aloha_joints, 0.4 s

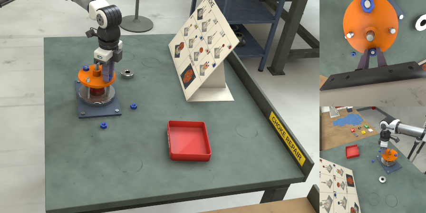R joints -33 100 89 105 81 88 -23, 701 -164 124, 0 0 -100, 76 65 0, 21. Torso joints 663. Base. Camera 327 -1217 896, 38 68 -62, 90 -42 10
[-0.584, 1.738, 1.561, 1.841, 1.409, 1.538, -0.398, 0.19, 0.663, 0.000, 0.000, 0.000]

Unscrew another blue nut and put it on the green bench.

[-0.586, 1.787, 1.595, 1.839, 1.369, 1.485, -1.347, 0.00, 0.662, 0.000, 0.000, 0.000]
